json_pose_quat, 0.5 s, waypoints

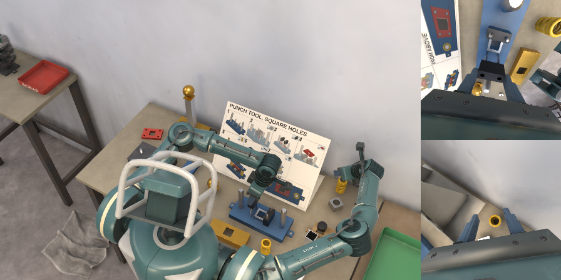R 669 -301 125, 43 44 -78, 71 -70 0, 54. L 400 -66 139, 0 24 -97, -100 0 0, 56. Base. Camera -396 -442 1429, 55 38 -75, 52 -85 -5
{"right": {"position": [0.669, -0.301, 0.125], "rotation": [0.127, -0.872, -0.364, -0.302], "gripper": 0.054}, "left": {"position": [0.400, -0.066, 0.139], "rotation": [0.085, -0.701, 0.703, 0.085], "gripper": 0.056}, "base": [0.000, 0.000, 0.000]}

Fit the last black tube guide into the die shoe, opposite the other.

{"right": {"position": [0.669, -0.301, 0.126]}, "left": {"position": [0.400, -0.065, 0.107], "rotation": [0.087, -0.702, 0.703, 0.082], "gripper": 0.046}}
